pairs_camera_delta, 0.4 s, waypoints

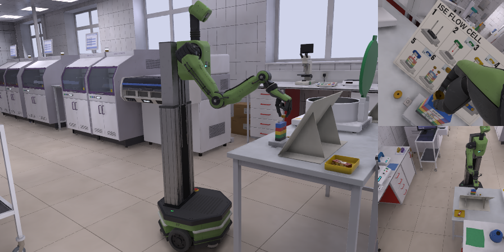R 494 -60 1591, 3 98 22, 84 9 -54, 9, tips 15 31 124, 15 63 125, 7 45 63, -10 42 56. Base. Camera 456, -4 -98 -22

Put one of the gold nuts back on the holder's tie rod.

position x=+0 y=+12 z=+3 rotation rx=+0.0 ry=-0.1 rz=+0.0 grip=-9 thumb thumb_x=+1 thumb_y=+14 thumb_z=-4 index index_x=+2 index_y=-14 index_z=-4 middle middle_x=+0 middle_y=+0 middle_z=+0 ring ring_x=+0 ring_y=+0 ring_z=+0 | base forward=+0 left=+0 turn_left=-0.1
